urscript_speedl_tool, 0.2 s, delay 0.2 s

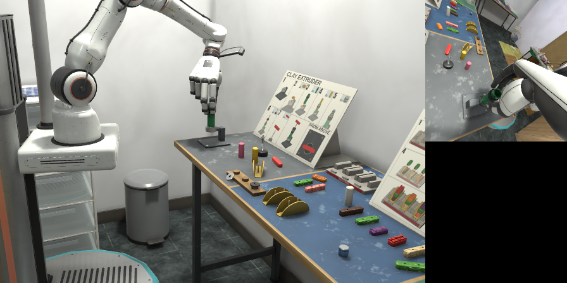R 0 403 1619, -1 100 0, -22 0 -98, 41, tips 21 35 177, 34 98 179, 9 98 178, -14 59 86, -31 56 79. Base. Camera 549, 0 32 95, 100 -1 0

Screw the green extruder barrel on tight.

speedl(in_tool([-0.006, 0.010, 0.000, 0.03, -0.03, -1.97]), a=5)
rq_move(178)
set_thumb([0.000, 0.000, 0.000])
set_index([0.000, 0.000, 0.000])
set_middle([0.000, 0.000, 0.000])
set_ring([0.001, -0.006, 0.013])
set_little([-0.005, 0.001, 0.002])
set_base([0.000, 0.000, 0.00])
